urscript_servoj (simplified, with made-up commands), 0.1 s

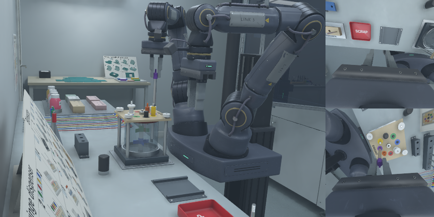R joints -45 10 7 98 -13 89 -21, 283 -25 324, 0 0 -100, 97 -26 0, 15. L joints -43 -15 -40 105 -29 88 5, 309 341 280, 0 0 -100, 0 -100 0, 34. Torso joints 526. Base. Camera 722 1091 432, -38 -90 -19, -92 38 5
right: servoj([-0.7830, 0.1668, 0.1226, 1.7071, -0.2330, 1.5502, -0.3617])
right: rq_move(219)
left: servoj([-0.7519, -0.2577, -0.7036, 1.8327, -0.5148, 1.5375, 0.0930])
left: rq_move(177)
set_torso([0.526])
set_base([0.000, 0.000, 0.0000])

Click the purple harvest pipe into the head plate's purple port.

right: servoj([-0.7818, 0.1705, 0.1219, 1.7114, -0.2343, 1.5421, -0.3612])
right: rq_move(254)
set_base([0.000, 0.000, 0.0001])
